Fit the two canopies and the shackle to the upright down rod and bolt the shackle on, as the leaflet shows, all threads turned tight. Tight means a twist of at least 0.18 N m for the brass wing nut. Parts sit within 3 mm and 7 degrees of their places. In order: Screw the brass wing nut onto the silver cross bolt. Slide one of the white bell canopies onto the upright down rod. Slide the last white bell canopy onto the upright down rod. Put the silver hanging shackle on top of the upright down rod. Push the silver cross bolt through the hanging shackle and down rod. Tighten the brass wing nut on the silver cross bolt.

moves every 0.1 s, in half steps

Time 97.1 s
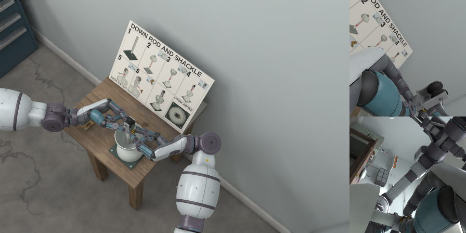C564 R499785367418499558446468422000t521543654i524573655m509554593e530797252 L486786376582499443443500418000t522454653i525429654m509444579e318760378

R500502500416500573500t502501499e458558466
R500502500449500546500i500498499
R500502500481500520500t502502499 Lt503483494
hold
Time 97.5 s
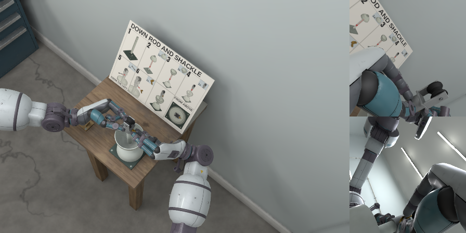C564 R499785367419495559463426443000t522543653i524572655m509554593e525804248 L486786376582499443443500418000t522454653i525429654m509444579e318760378

Ri500499500
Rt501502500
R500500500484500513500
R500502500452500539500
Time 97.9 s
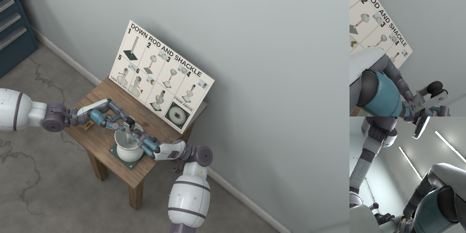C564 R499785367419494559466423446000t522544653i524573655m509554593e525805247 L486786376582499443443500418000t522454653i525429654m509444579e318760378

R498504499425502562500
R500504497414502572500t500501500
R500502497410502574500
R498502499410502574500
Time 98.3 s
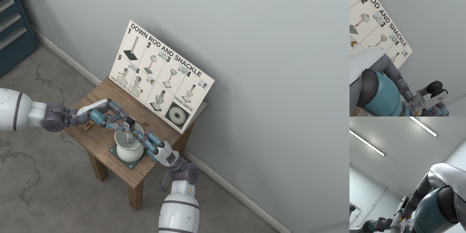C564 R499785367422493563507400497000t522543653i524572655m509554593e522813229 L485786376582499443443500418000t523454653i525429654m509444579e318760378

R497502497412502575500
R497502497412502575500
R498502499426502561500
R498502499459504534500
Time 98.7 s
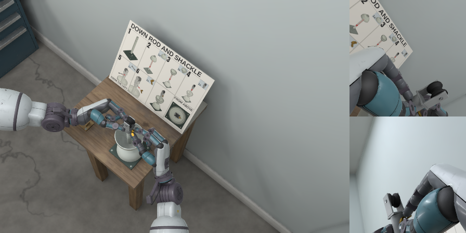C564 R499786367425494566550429550000t521543653i524572655m509554593e524812208 L485786376582499443443500418000t523454653i525429654m509444579e318760378

R497502500485504511500t501502500
hold
Rt501502500
R500500500504500498500
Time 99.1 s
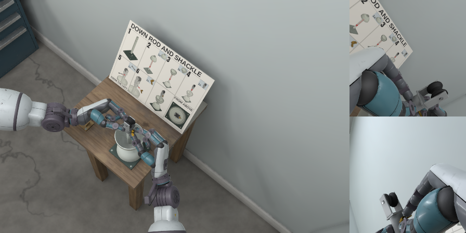C564 R499786367427495568554435553000t521544654i524572655m509554593e524812205 L485786376582499443443500418000t523454653i525429654m509444579e318760378

R506500499530500476500i500499500
R511500496563500449500
R514500496585500432500
R514500496587500429500
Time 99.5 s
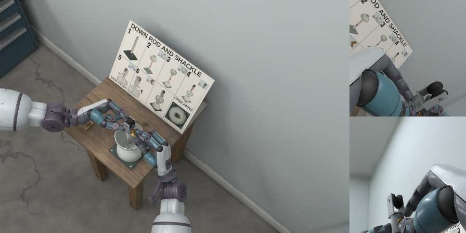C564 R501785366425493566531408525000t522545653i524572655m509554593e521815216 L486786376582499443443500418000t522454653i525429654m509444579e318760378

R508500496558498452500t500499500i500501500
hold
hold
R500498497534500471500
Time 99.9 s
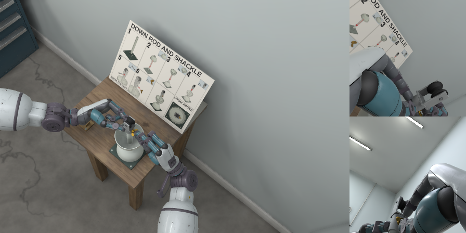C564 R501785365423492564511401501000t522544653i524572655m509554593e522814225 L486786376582499443443500418000t522454653i525429654m509444579e318760378

R500498500571500442500 L500500500
R502496504590498426500
R503496503591498425500
R505496497589498424500
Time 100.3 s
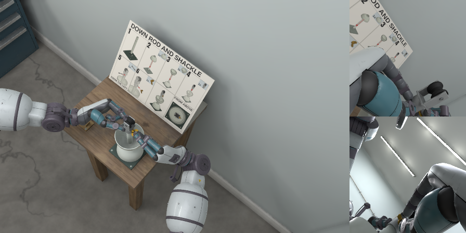C564 R501785365421493561469419450000t522544653i524573655m509554593e525807243 L486786376582499443443500418000t522454653i525430654m509444579e318760378

R509496492589498423500
R509496495589498423500
R505496497591498422500
R501494498591498422500e553446489
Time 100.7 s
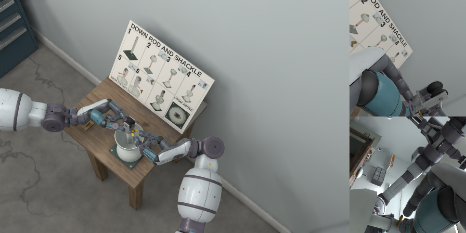C564 R502785364418497558443487419000t522544653i524573655m509554593e532797250 L486786376582499443443500418000t522454653i525429654m509444579e318760378

R500494497588500422500e561446465
R500496497588500425500
R501498496588500425500
R500498497588502425500
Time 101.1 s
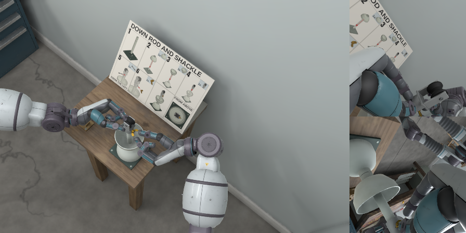C564 R503784363419504558457564436000t522544653i524573655m509554593e541790242 L486786376582499443443500418000t522454653i525429654m509444579e318760378

R496498499584502430500
R485498508557502454500
R477498515518502484500
R482498516479502516500
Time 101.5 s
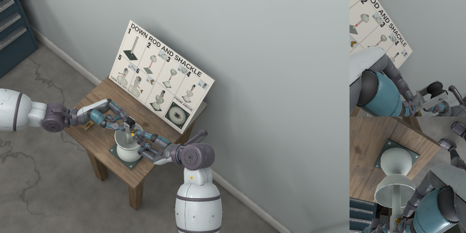C564 R500784365421507560484593468000t522544653i524573655m509554593e543791233 L486786376582499443443500418000t522454653i525429654m509444579e318760378

R492500509452502539500
R502500504439500548500 L500500500
R502502501442500548500
R500500500460498532500
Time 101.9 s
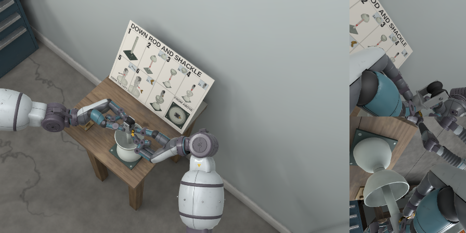C564 R499784366419506559460568439000t521544653i524573655m509554593e541789243 L486786376582499443443500418000t522454653i525429654m509444579e318760378

hold
Ri500499500
hold
hold
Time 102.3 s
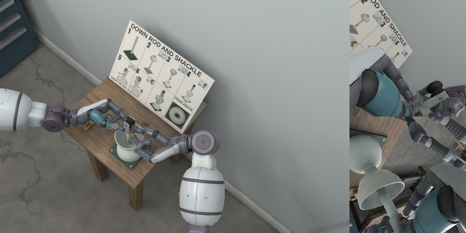C564 R499784366419505558457561434000t521543654i524573655m509554593e540789244 L485786376582499443443500418000t523454653i525429654m509444579e318760378

R500502503462502531500t501501499
R499502504423502561500
R499504504404500579500
R500504503411498576500
